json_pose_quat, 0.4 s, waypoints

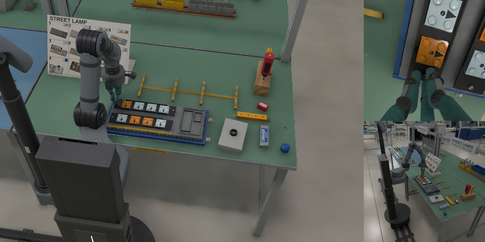R 470 42 65, -1 -1 -100, -54 -84 1, 12. Base. Camera -784 -386 1453, 65 6 -76, 13 -99 3
{"arm": {"position": [0.470, 0.042, 0.065], "rotation": [0.006, 0.959, -0.283, -0.001], "gripper": 0.012}, "base": [0.000, 0.000, 0.000]}

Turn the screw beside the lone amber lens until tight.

{"arm": {"position": [0.470, 0.043, 0.066], "rotation": [0.005, 0.960, -0.279, 0.001], "gripper": 0.000}}
